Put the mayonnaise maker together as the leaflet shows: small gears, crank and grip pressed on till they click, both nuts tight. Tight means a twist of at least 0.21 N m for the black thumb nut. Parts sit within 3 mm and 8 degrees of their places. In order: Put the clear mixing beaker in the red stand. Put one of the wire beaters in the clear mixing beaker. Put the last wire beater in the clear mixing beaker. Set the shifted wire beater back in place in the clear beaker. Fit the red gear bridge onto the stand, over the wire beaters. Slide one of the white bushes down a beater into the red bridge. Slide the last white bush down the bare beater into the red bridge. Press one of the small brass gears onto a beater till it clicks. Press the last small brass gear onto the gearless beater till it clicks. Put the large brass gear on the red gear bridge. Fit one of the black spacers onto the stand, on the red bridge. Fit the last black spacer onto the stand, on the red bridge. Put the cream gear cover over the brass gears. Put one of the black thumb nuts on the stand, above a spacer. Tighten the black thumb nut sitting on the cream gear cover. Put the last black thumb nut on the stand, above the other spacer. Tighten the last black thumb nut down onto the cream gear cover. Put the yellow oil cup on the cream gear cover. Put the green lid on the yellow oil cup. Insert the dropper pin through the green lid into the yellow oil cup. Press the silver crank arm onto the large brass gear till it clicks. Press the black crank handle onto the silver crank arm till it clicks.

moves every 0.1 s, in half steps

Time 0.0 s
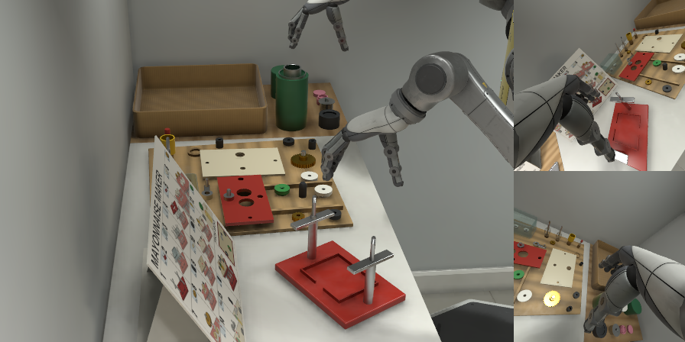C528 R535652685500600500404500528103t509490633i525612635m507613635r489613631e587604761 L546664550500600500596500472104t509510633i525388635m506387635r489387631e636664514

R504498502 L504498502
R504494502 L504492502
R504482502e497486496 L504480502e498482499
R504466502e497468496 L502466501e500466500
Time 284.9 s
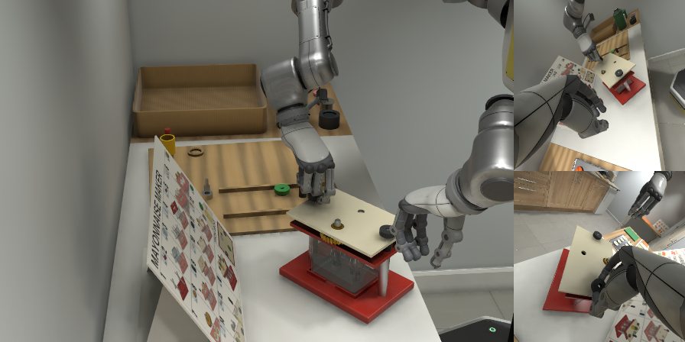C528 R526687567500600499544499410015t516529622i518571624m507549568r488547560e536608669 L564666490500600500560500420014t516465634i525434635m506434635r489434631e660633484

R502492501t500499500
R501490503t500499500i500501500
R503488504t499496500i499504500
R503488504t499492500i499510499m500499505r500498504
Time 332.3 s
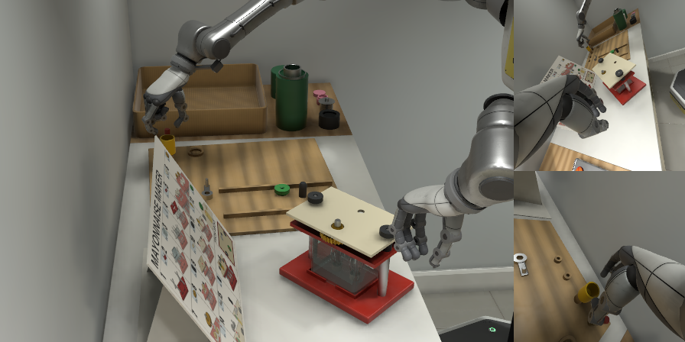C528 R443700666499600499422498438029t515519622i516583624m507547580r489543571e539616713 L563666491500600500560500420014t516465634i525434635m506434635r489434631e660632484

R504500500
hold
hold
hold
hold
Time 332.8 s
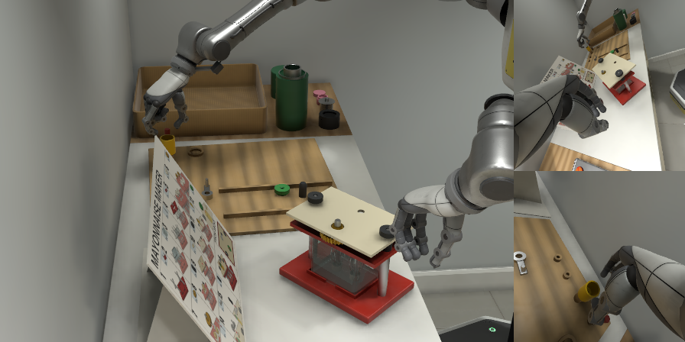C528 R443700666498600499422498438029t515519622i516583624m507547580r489543571e539617713 L564666491500600500560500420014t516465634i525434635m506434635r489434631e660632484

R505496496
hold
R505496498
hold
hold
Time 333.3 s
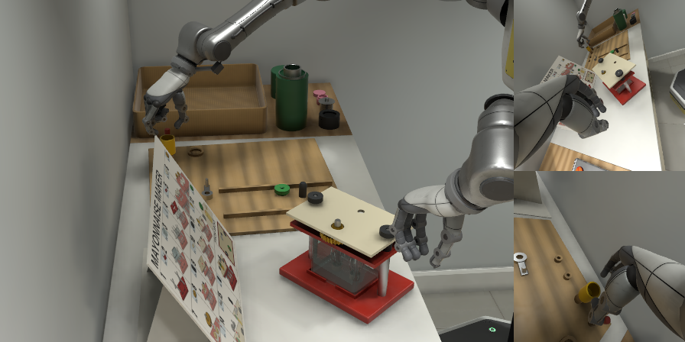C528 R443700666498600499422498438029t515519622i516583624m507547580r489543571e539616713 L564666491500600500560500420014t516465634i525434635m506434635r489434631e660632484

R504516500
R504532500498500499500
R504538500
R502532501
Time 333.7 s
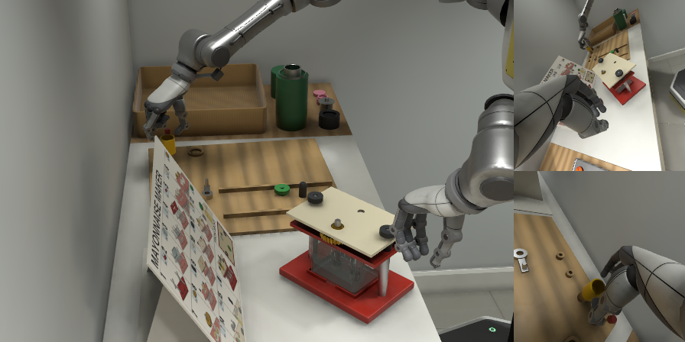C528 R444706666499600499422498438029t515519622i516583624m507547580r489543571e539621711 L564666491500600500560500420014t516465634i525434635m506434635r489434631e660632484

R504518500
R504504500
hold
hold
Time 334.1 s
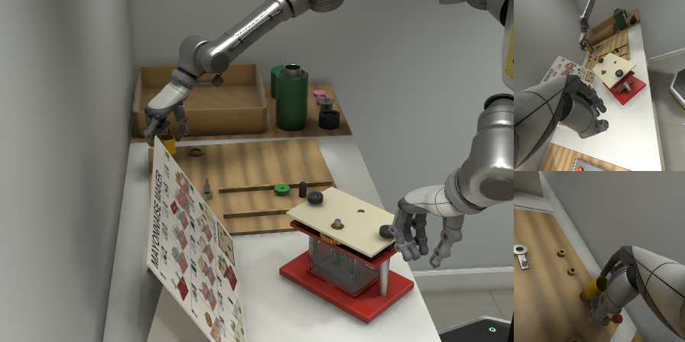C528 R444708666499600498422498438029t515519622i516583624m507547580r489543571e539623711 L564665491500600500560500420014t516465634i525434635m506434635r489434631e660632484

Rt500502500i500499499
Rt501505500i501496500
Ri501495500
Rt501504500i501495500
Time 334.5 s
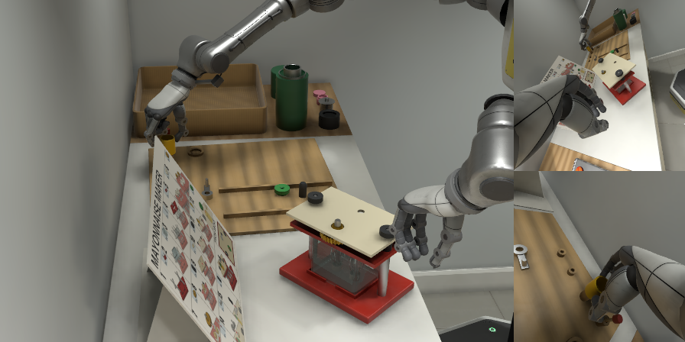C528 R444709665499600499422498438024t515523622i517579624m507547580r489543571e539623711 L564666491500600500560500420014t516465634i525434635m506434635r489434631e660632484

Rt500503500i500495500
Rt500503500i500495500
Rt500504500i500495500
Rt500501500i500498499
Rt500506499i501494498m500500498r500500498
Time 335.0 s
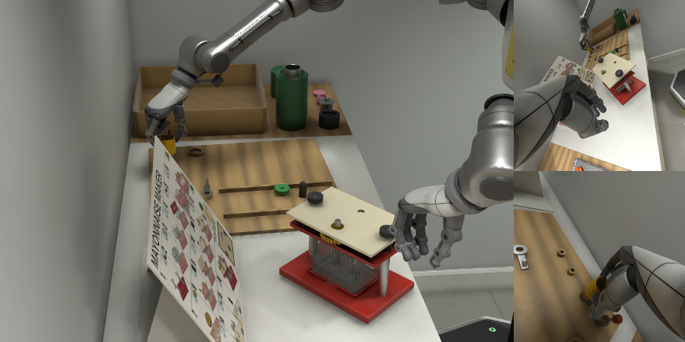C528 R444708665499600499422498438019t516526622i517574624m507547580r489543571e539623711 L564666491500600500560500420014t516465634i525434635m506434635r489434631e660632484

Rt501512497i502489495m500500496r500500497
Rt501514496i502487495r500500497
Rt501514496i502486495m500500497r500500497
Rt501514497m500500497r500500497
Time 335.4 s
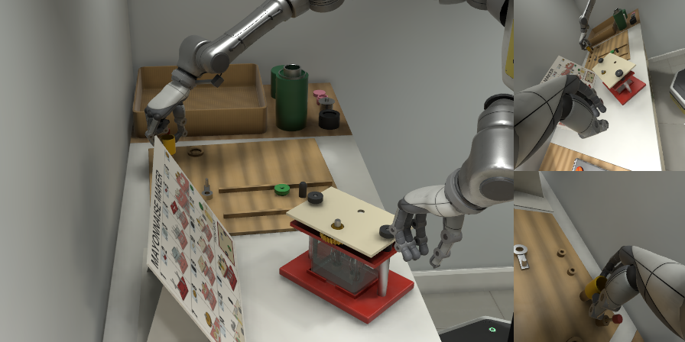C528 R444708665499600499422498438017t516527622i518573623m507547576r489543568e539623711 L564666491500600500560500420014t516465634i525434635m506434635r489434631e660632484

Rt501514497i502487496m500500497r500500497
Rt501514497m500500497r500501497
R504492500t501513497m500500497r500501497
R504474500t501513497m500500497r500501497e498482495
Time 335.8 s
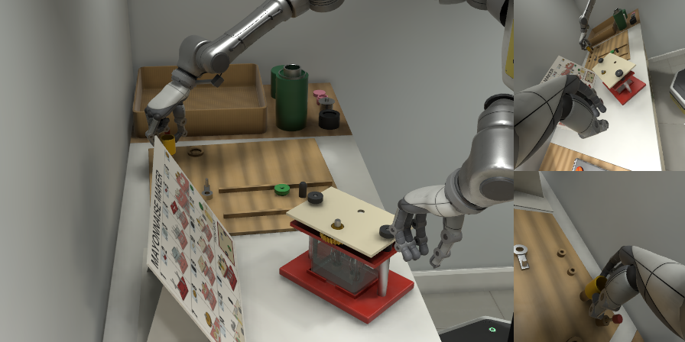C528 R444708665499600499422498438016t516527622i517573623m507547572r489544563e539622711 L564666491500600500560500420014t516465634i525434635m506434635r489434631e660632484

R504452500t501513497m500500497
R512428495t501513497m500501497r500501498
R524416481t501513496
R544426460t501513496m500501499r500502499
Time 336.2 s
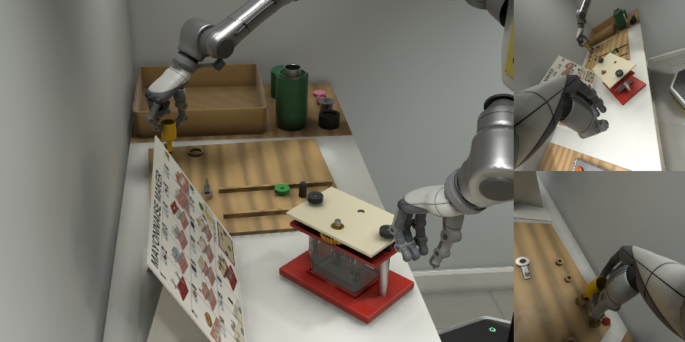C528 R445698664499600498421498438017t516527622i518573623m507548568r489545561e540611715 L563666491500600500560500420014t516465634i525434635m506434635r489434631e660632484

R564448439500498500500t501513497e505436507
R577466427500496500500t500513497
R578474424500496500500t500513497
R580482425t501513497
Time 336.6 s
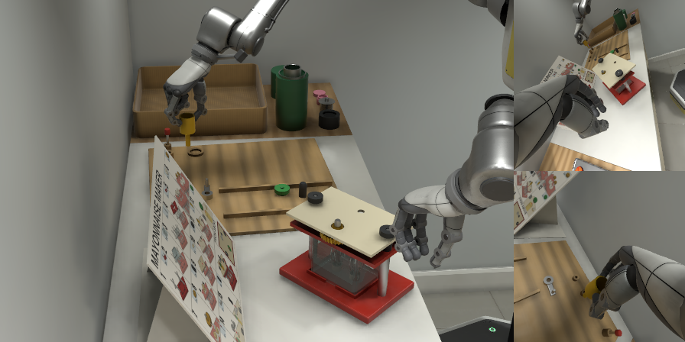C528 R459687649498600499423498436017t516527622i518573623m507548568r489547560e542599718 L564666490500600500560500420014t516465634i525434635m506434635r489434631e660632484

R579484426498498499500t501513497
R579484426498496499500t500513497
R578482424t501513497
R579482422499496497500t500513497e491498477
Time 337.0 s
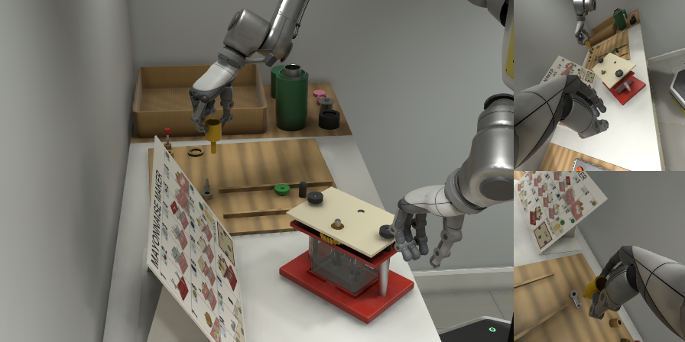C528 R474684635498600499424498435017t516527622i518573623m507548568r489547560e543599719 L564665491500600500560500420014t516465634i525434635m506434635r489434631e660632484

R578482424t500513496e490498472
R577480423498496499500t500513496e489500469
R577480425t500513497e487502464
R577480425500496500500t500513497e487496457
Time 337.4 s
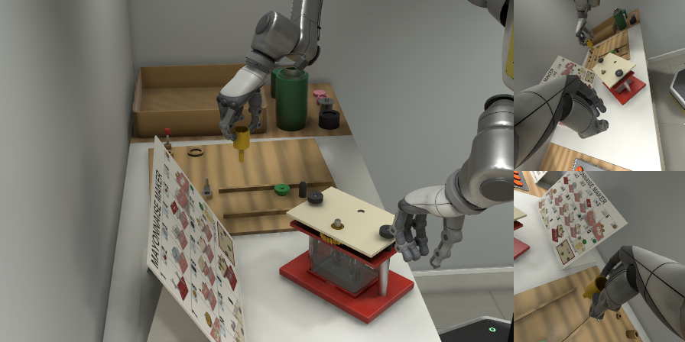C528 R490680619498600498425498434017t516527622i517573623m507548568r489547560e541599714 L564666490500600500560500420014t516465634i525434635m506434635r489434631e660632484

R577480425t500513497
R578482424501496498500t500513497
R578482424t500513497
R576480424498496499500t500513497e487496434
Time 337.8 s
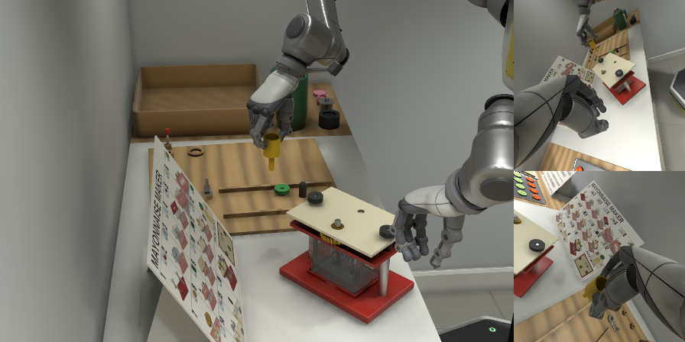C528 R508676600499600499427498432017t516527622i518573623m507548568r489547560e538599704 L564666490500600500560500420014t516465634i525434635m506434635r489434631e660632484

R575480426500496500500t500513496
R577482427500496500500t500513496
R577482425t500513497
R577480425500496500500t500513497e496492421
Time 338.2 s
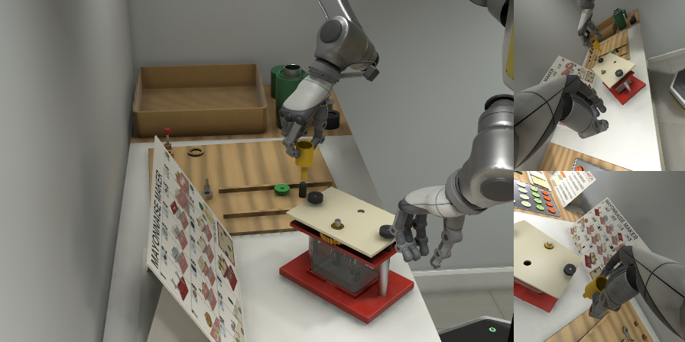C528 R524672584499600498428498430017t516527622i517573623m507548568r489547560e536598689 L564666490500600500560500420014t516465634i525434635m506434635r489434631e660632484

R577480427500496500500t500513497e501488417
R577482427500496500500t500513497e504494414
R577488427t500513497e507498413
R568496434500498500500t500513497e510506417
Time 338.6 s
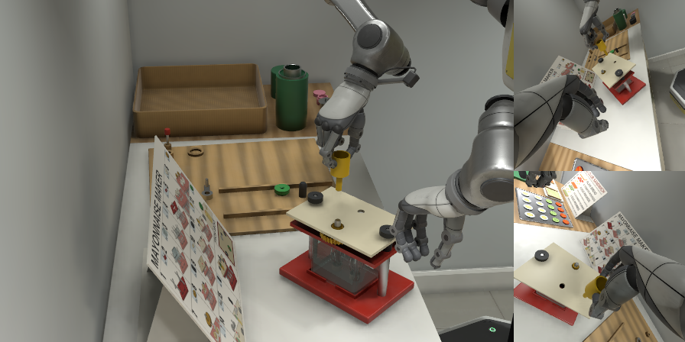C528 R540669567499600499430498429017t516527622i518573623m507548568r489547560e537596671 L564666490500600500560500420014t516465634i525434635m506434635r489434631e660632484

R556508446498498499500t500513497e510514429
R537520468t500513496
R518524487t500513496
R507516499t500513497
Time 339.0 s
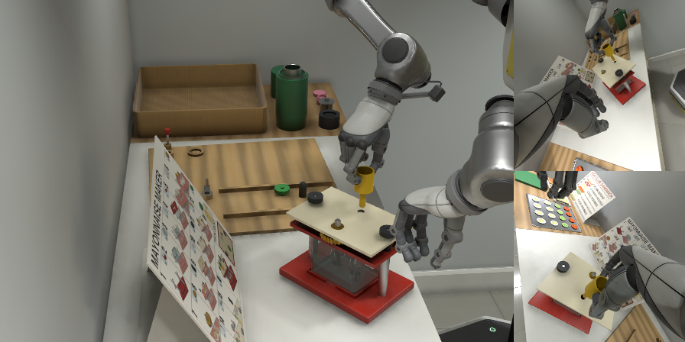C528 R548672559499600499431498428017t516527622i517573623m507548568r489547560e538599661 L564666490500600500560500420014t516465634i525434635m506434635r489434631e660632484

Rt500513497
R503500504t500513497
Rt500513497
Rt500513497
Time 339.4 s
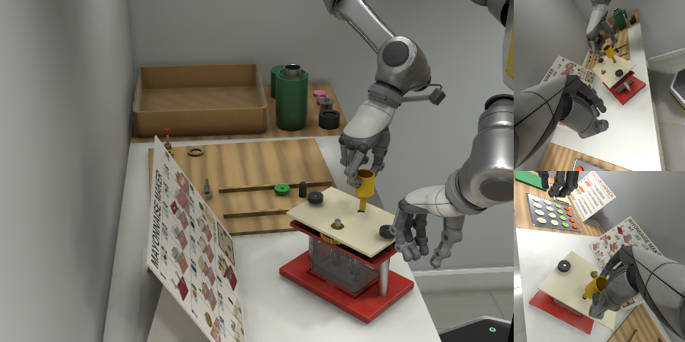C528 R548673559499600498431498428017t516527622i518573623m507548568r489547560e538600661 L564666490500600500560500420014t516465634i525434635m506434635r489434631e660632484

Rt500513497
R500498504t500513496
R497498505t500513496
Rt500513497
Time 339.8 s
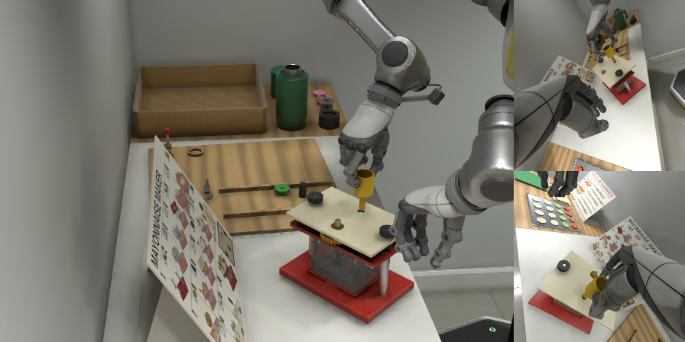C528 R548673559499600498431498428017t516527622i517573623m507548568r489547560e538600661 L564666490500600500560500420014t516465634i525434635m506434635r489434631e660632484

R500498504t500513497
Rt500513497
Rt500513497
R501500503499500502500t500513497
R503504504t500513497
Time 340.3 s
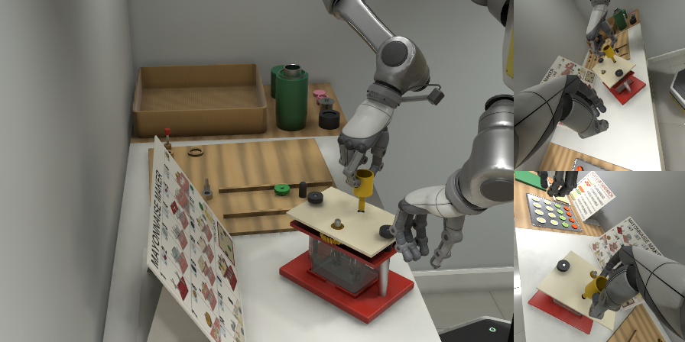C528 R548673559499600498431498428017t516527622i518573623m507548568r489547560e538600661 L564666490500600500560500420014t516465634i525434635m506434635r489434631e660632484

R503508504t500513496
R500510504499500502500t500513496
R501510503t500513497
R503510504t500513497
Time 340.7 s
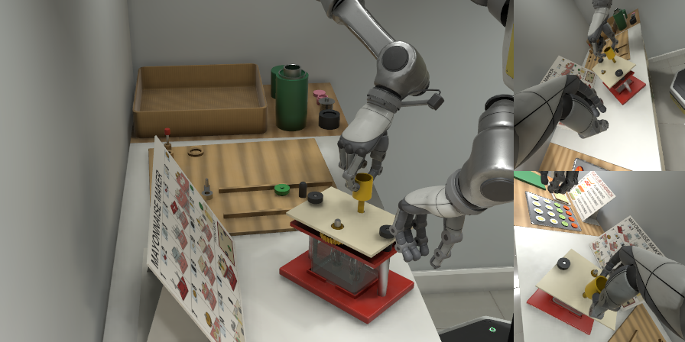C528 R548676559498600498431497428017t516527622i517573623m507548568r489547560e538602661 L564666490500600500560500420014t516465634i525434635m506434635r489434631e660632484

R503510504t500513497
R501510503t500513497
R501508503t500513497
R501508503t500513497
